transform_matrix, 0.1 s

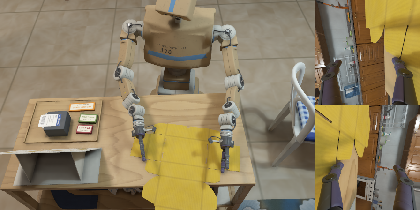R 771 -97 917, 93 29 -25, 24 7 97, 126, tips 0 -69 148, 0 74 147. L 790 294 918, 96 -1 -29, -29 0 -96, 126, tips 0 70 148, 0 -74 147. Base. Camera 1351 102 2163, -58 -11 -81, -14 99 -4
right matrix: -0.295 0.237 0.926 0.771 0.955 0.073 0.286 -0.097 0.000 0.969 -0.248 0.917; gripper: 0.126; thumb: 0.000 -0.069 0.148; index: 0.000 0.074 0.147
left matrix: -0.007 -0.293 0.956 0.790 -1.000 -0.001 -0.007 0.294 0.003 -0.956 -0.293 0.918; gripper: 0.126; thumb: 0.000 0.070 0.148; index: 0.000 -0.074 0.147
base: 0.000 0.000 0.000

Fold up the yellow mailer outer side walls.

right matrix: -0.409 0.285 0.867 0.743 0.912 0.132 0.387 -0.091 -0.004 0.949 -0.314 0.915; thumb: 0.000 -0.080 0.144
left matrix: -0.144 -0.348 0.926 0.755 -0.990 0.049 -0.136 0.285 0.002 -0.936 -0.352 0.917; thumb: 0.000 0.077 0.145
